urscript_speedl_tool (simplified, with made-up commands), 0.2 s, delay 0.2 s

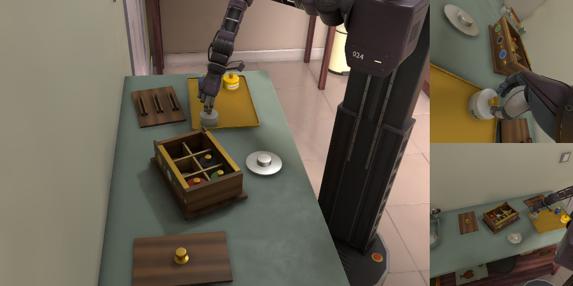R -13 839 1257, -18 98 4, -25 0 -97, 27, tips 13 19 105, 20 59 105, 6 59 106, -8 33 56, -18 33 50. Base. Camera 914, 0 62 78, 100 -1 0

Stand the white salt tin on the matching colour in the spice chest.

speedl(in_tool([-0.001, -0.002, 0.006, 0.00, 0.00, 0.00]), a=5)
rq_move(168)
set_thumb([0.000, 0.000, 0.000])
set_index([0.000, 0.000, 0.000])
set_middle([0.000, 0.000, 0.000])
set_ring([0.000, 0.000, 0.000])
set_little([0.000, 0.000, 0.000])
set_base([0.000, 0.000, 0.00])
